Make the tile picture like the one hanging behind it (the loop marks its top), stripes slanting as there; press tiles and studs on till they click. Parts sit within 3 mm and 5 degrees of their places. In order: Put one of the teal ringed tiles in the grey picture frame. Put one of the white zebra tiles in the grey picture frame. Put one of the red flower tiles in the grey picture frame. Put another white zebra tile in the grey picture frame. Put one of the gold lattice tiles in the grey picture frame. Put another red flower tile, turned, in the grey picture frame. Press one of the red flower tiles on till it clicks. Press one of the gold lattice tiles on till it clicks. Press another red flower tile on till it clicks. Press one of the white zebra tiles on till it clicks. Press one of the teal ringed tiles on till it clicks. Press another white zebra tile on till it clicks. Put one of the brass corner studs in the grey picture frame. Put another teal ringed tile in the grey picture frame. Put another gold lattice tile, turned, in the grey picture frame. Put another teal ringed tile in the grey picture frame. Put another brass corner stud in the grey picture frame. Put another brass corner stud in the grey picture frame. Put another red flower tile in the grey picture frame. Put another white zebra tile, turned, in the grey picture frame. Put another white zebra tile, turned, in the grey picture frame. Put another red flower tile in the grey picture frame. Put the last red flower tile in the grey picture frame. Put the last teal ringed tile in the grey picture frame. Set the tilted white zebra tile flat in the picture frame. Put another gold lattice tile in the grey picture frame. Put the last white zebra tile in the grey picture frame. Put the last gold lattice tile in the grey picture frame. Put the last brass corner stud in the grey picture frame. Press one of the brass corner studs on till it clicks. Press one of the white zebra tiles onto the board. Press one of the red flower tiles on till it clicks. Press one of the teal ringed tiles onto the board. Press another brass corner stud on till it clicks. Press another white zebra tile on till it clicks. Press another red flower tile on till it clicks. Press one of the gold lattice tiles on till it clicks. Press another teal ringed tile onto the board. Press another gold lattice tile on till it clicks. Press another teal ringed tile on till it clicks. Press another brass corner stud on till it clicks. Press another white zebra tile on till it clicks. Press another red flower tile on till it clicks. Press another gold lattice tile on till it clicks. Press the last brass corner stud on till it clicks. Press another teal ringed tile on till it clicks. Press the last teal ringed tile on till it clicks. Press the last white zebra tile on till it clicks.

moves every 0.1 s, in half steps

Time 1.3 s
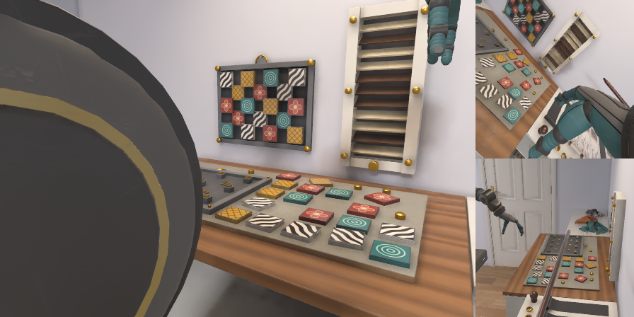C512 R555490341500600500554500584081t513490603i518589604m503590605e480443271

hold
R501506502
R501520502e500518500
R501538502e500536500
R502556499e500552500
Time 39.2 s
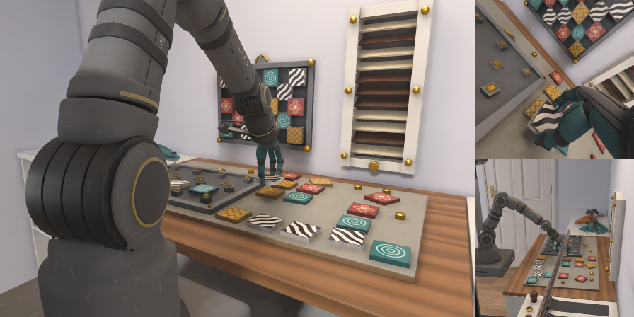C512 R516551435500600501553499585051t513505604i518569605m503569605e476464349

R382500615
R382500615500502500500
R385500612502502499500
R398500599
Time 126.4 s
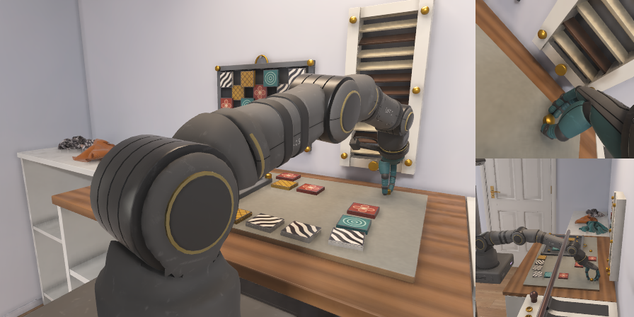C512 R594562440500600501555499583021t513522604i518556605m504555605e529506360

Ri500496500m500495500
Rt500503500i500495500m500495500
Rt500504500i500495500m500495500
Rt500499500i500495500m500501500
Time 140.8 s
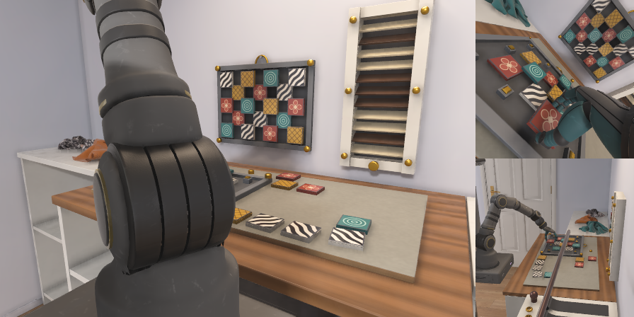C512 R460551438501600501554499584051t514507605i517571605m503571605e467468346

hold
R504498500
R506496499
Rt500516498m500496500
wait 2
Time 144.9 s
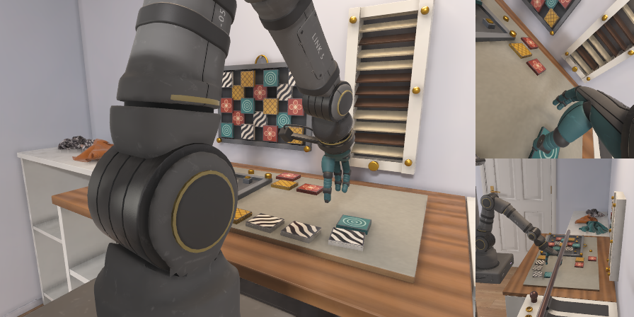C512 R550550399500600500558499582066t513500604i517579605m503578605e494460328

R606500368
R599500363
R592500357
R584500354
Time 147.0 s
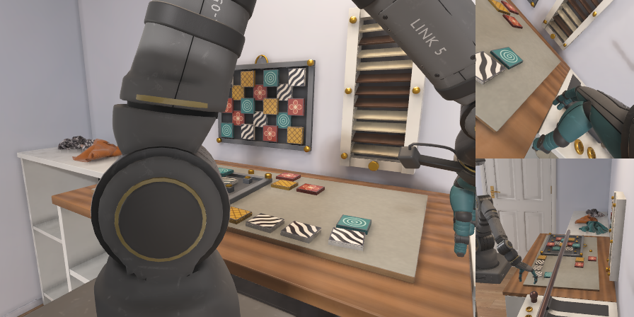C512 R578551351501600500559499581066t513500604i517579605m503578605e501460318

hold
B500503500
B500512500
B500526500
B500541500
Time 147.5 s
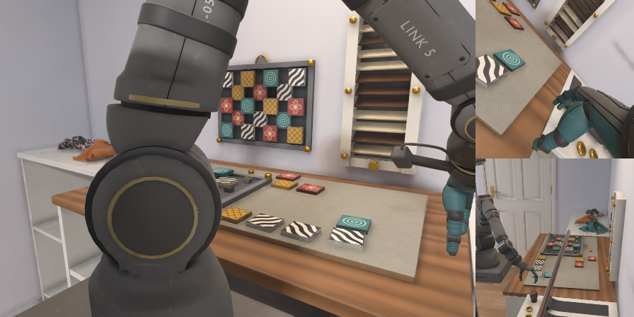C512 R575551353500600501559499581066t513500604i517579605m503578605e497460321

B500553500
R497498504 B500561500
B500566500
B501568500
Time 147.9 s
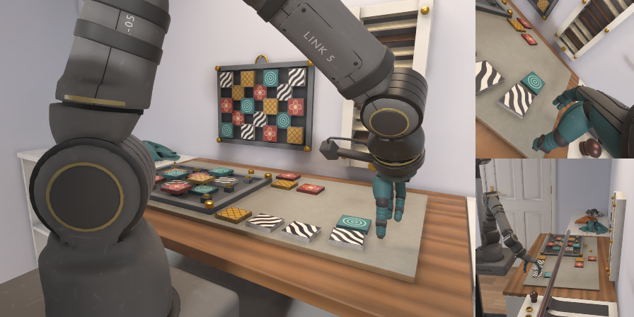C512 R555551366501600501559499581066t513500604i517579605m503578605e478460333

B501567500
B500562500
B500554500
B500543499
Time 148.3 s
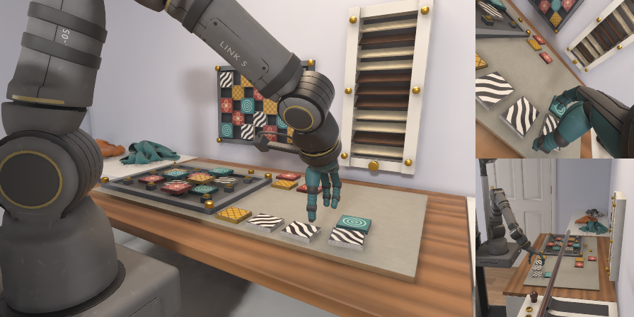C512 R534550380501600500559499581066t513500604i517579605m503578605e457460347

B500530499
B500515500
hold
hold
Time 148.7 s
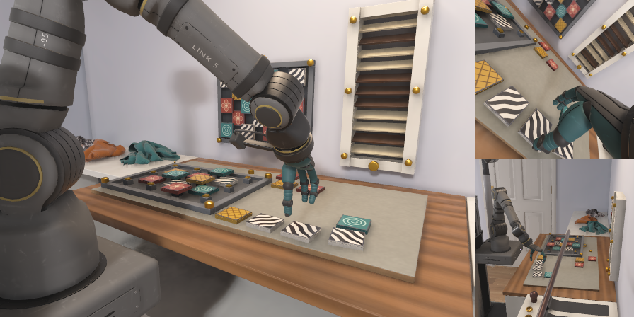C512 R527550385501600500559499581066t513500604i517579605m503578605e450460352

hold
hold
hold
hold
R502514499
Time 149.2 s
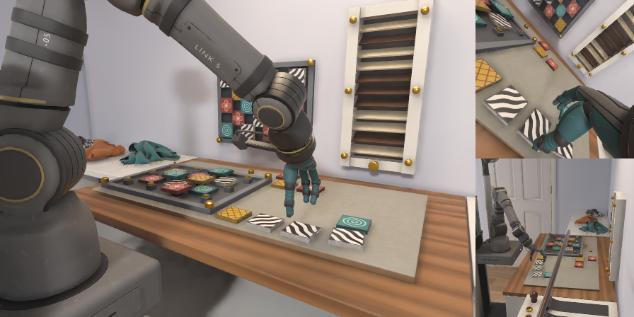C512 R527551385501600500559499581066t513500604i517579605m503578605e450460352

R504530498
R504548498
R504556498
R504554498
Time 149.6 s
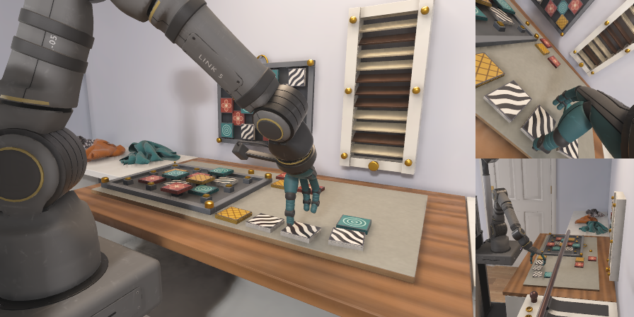C512 R528556384501600500559499581066t513500604i517579605m503578605e454461352

R503544501t500503500i500498500m500497500
R503530501t500505500i500495500m500495500
R501518502t500505500
Rt500505500i501495500m500495500
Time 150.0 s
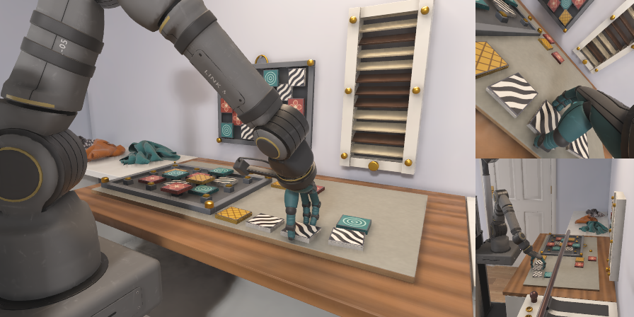C512 R528562384501600500559499581058t513504604i517575605m503574605e458462352

Rt500505500i501495500m500495500
R500502500t500505500i500495500m500495500
Rt499500500i499500500m500495500
Ri500501500m500495500
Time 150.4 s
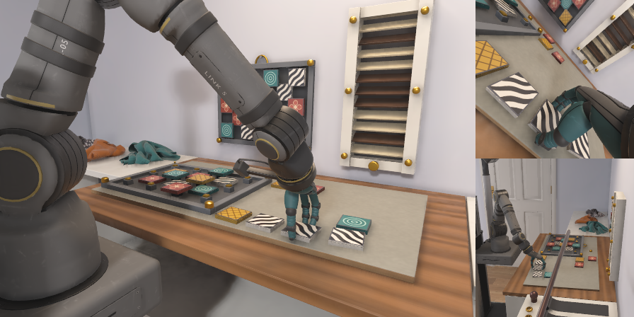C512 R528562384501600501559499581054t513506604i518572605m503572606e458462352

Rt500503500i500498500m500499500
Rt501509500i500494500m500498500
Rt501515499i500491499m500496499
Rt501516499i500491499m500495499
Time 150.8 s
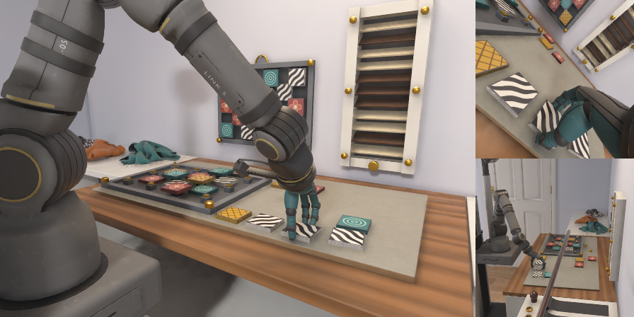C512 R528562384501600501559499581052t513507604i518571605m503572605e458462352

Ri500491499m500494499
Ri500491500
hold
R501498502
R501476502
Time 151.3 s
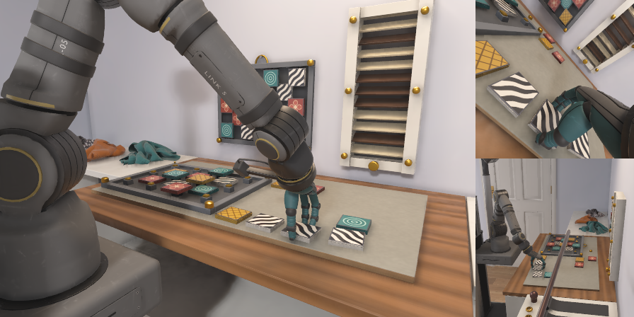C512 R528562384501600500559499581052t513507604i518571605m503571605e458462352

R498452510500506500500
R493432541500518500500
R483428577500534500500
R474446605500542500500
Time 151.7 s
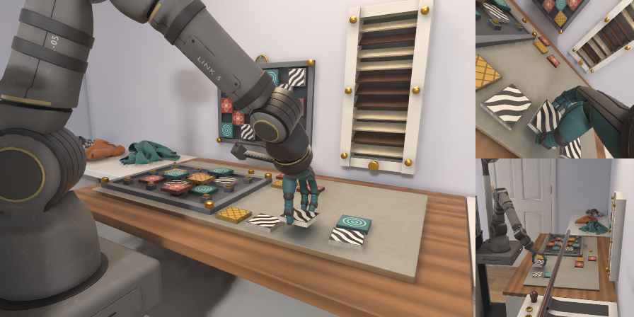C512 R527554388500600500564500577052t513507604i518571605m503571605e452460353

R468466619500546500500
R465482618502544499500
R461492615502542499500
R461494609504540498500
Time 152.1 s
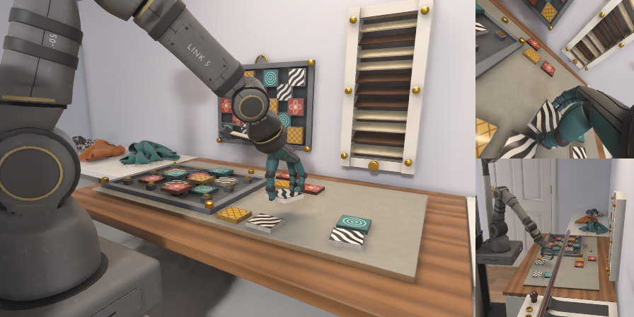C512 R522551405500600499580501560052t513507604i518571605m503571605e446459357

R454498608504540498500e475504554
R444498610504542498500
R431498616501546497500
R417496621501552497500
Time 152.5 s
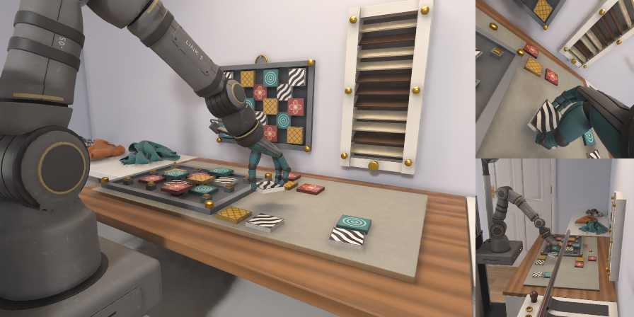C512 R514551420499600500590501543052t513507604i518571605m503571605e442460365

R403496618500554496500
R391496611501556497500
R378498602501556497500
R367500589502556499500
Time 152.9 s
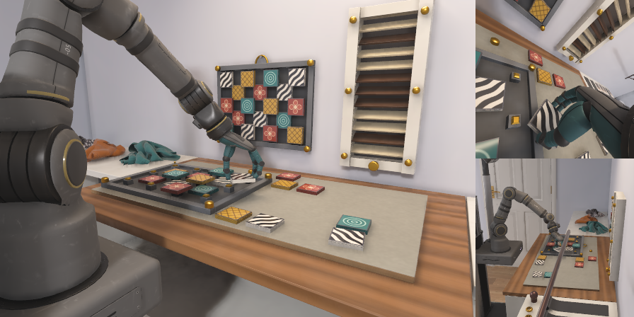C512 R499550437500600500599500516052t513507604i518571605m503571605e436463375

R359500575502556499500
R353502563502556499500
R349502549500556500500
R345502537500556500500
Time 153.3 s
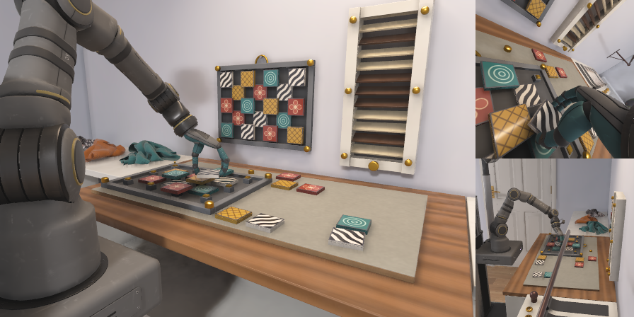C512 R478550448501600500599499488052t513507604i518571605m503571605e428467383

R342502526498556501500
R341500515498556501500
R348500505498554501500
R369500498500546500500t502515499i499490499
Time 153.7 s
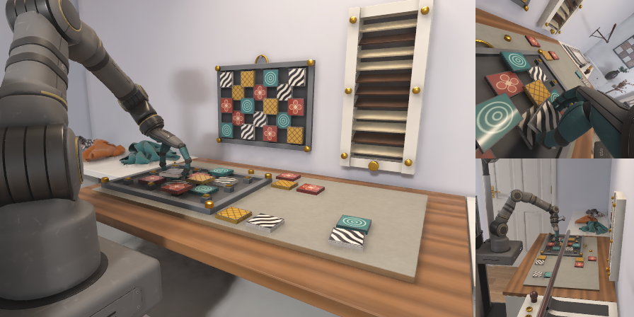C512 R455551451501600500592499460052t513507604i518571605m503571605e420472388

R396500496500536500500
R436500495
R468500497499512503500
hold
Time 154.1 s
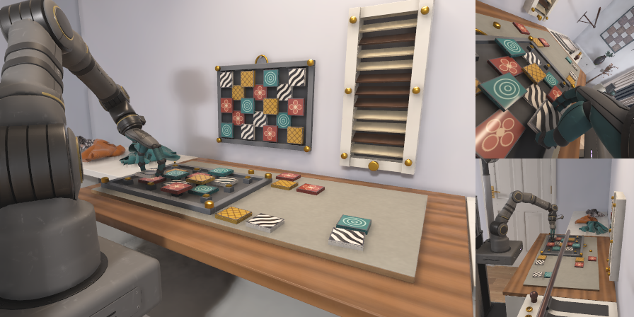C512 R442551450502600500584499446051t514507605i517570605m503571605e416474390

hold
hold
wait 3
R504498498
Rt500516499m501496500
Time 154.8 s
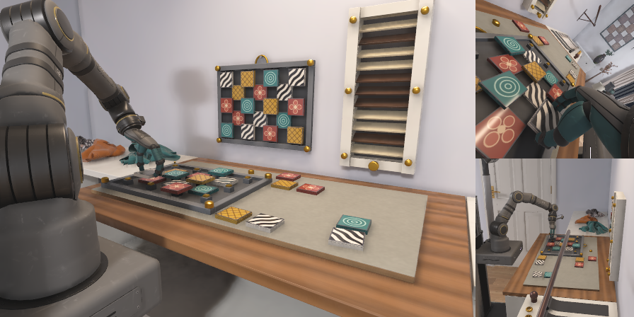C512 R441551450500600499584499446051t514507605i517570605m503571605e416474390

hold
hold
R504516498
R505532497
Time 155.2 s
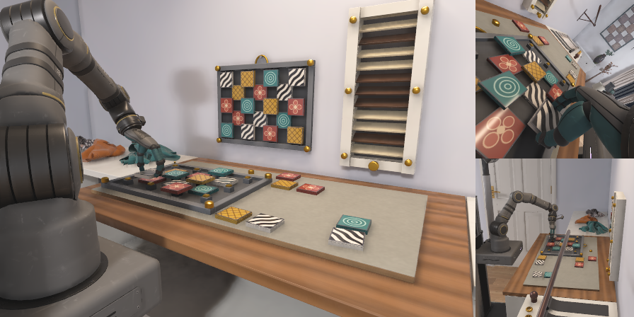C512 R441552450500600499584499446051t513507605i517571605m504572606e416474390

R505540497500502500500
R504536498
R504524498
R502514499
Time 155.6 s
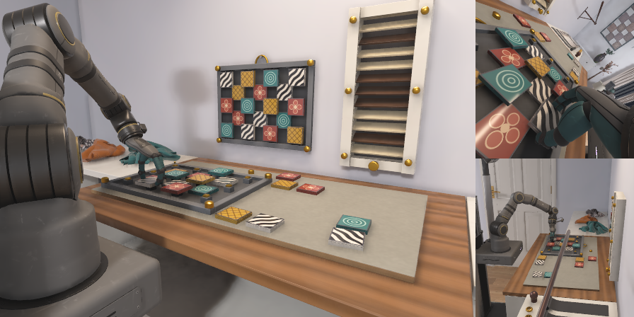C512 R442557450501600499584499445051t513507605i517571605m504571606e416476392

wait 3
Rt500508500i500495500m500497500
R502498499t500499500i500499500m500499500
Ri500501500m500501500
R504494498t500499500i500502500m500502500
R509476496t500499500i500503500m500503500
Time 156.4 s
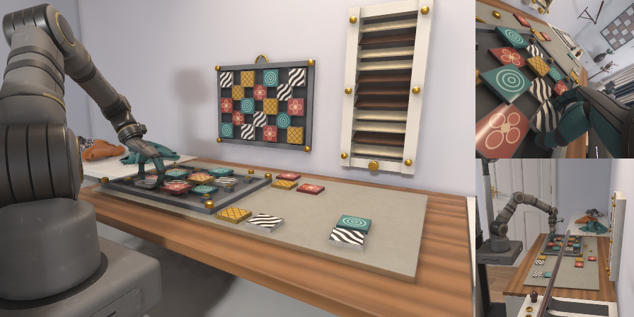C512 R442557450501600499584499445055t513505605i518572605m504573606e416476392

R520456486i500501500m500501500
R552452465500498500500t500494500i500506500m500506500
R585460440500496500500t500495500m500505500
R614476422500494500500t500497500
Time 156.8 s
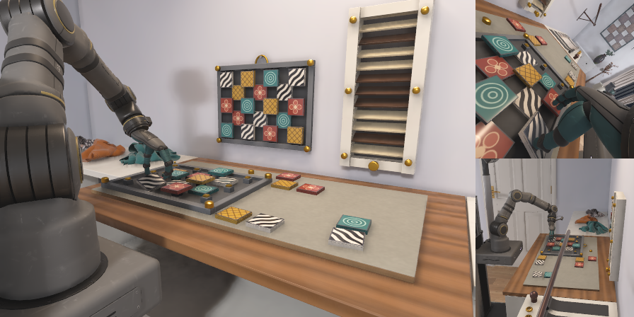C512 R449551445501600499584499446066t513500605i518578605m504578606e418472387

R628488411
R635496406500496500500
R634500404500494500500
R636500403
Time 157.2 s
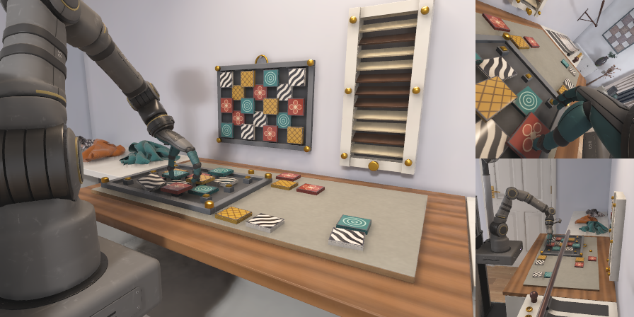C512 R469550432500600500585499448066t513500605i518579605m504579606e425465379

R634500404500494500500
R634500404
R634500404499494498500
R636500403
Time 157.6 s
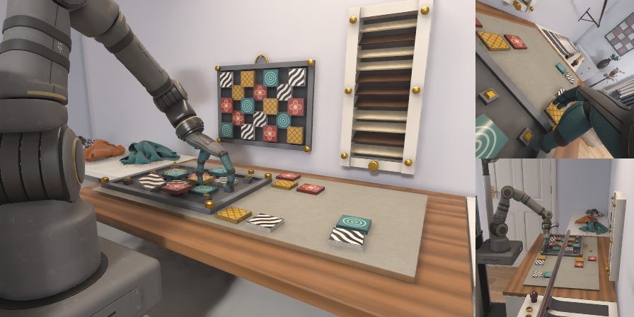C512 R489550418500600500587500450066t513500605i518579605m504579606e432461371

R636500403499494498500
R636500403
R634502404500494500500
R634500404
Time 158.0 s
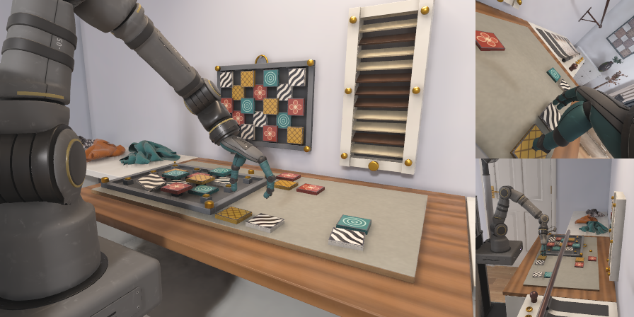C512 R508550404500600500588500453066t513500605i518579605m504579606e437460368

R636500403500494500500
R637500405
R637500405499494498500
R635504406
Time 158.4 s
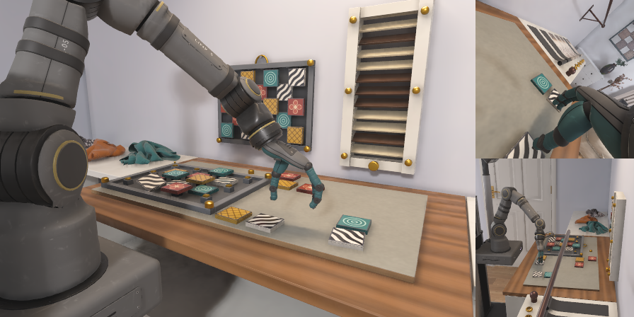C512 R528550390500600500589500455066t513500605i518579605m504579606e442462370

R631508407499494498500
R615518420
R591526435
R558524459
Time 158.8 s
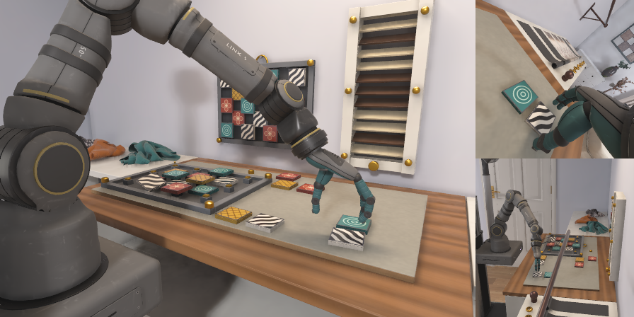C512 R545553378500600499590500457066t513500605i518579605m504579606e453466374

R532516478
hold
hold
R502500499
hold
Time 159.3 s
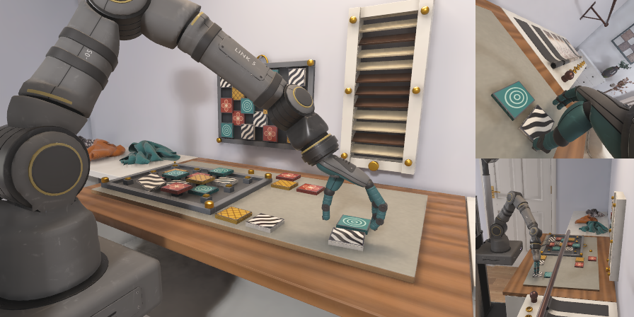C512 R548554376501600499590499457066t513500605i518579605m504579606e456467375

hold
hold
R498500501
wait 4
R501516502
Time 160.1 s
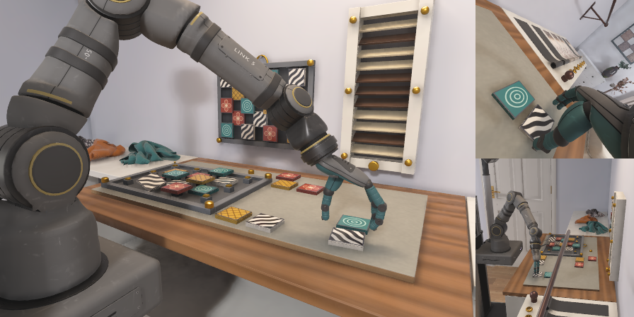C512 R547554376501600499590499457066t513500605i518579605m504579606e456467375

R501534502502498499500
R501546502
R501546502t500502500i500497500m500498500
R500534500500500500500t500504500i500495500m500495500
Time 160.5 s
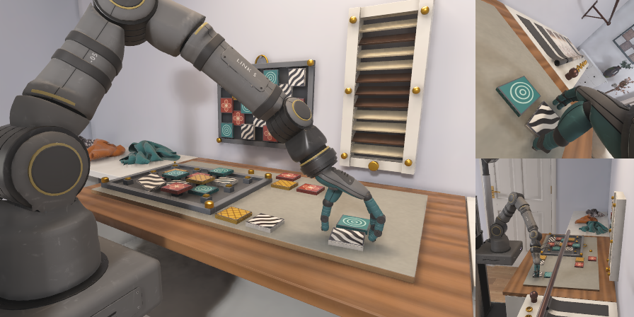C512 R547560377501600500591499458065t513501605i518577605m504578606e457469377

Rt500504500i500495500
R500510500t500504500i500495500m500495500
Rt500504500i500495500m500495500
Rt499504500i500495500m500495500
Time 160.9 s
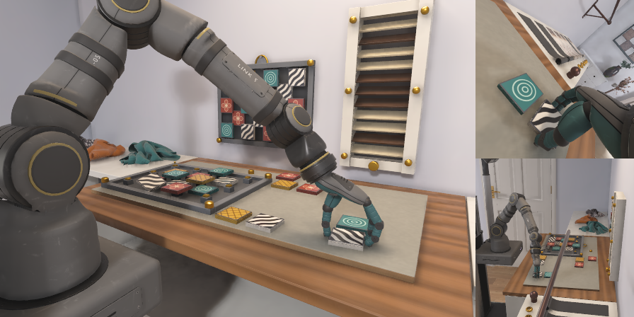C512 R547562377501600500591499458055t513505605i518572605m504574606e458470379

Rt499504500i500495500
Rt500499500i500501500m500495500
Ri500501500m500495500
hold
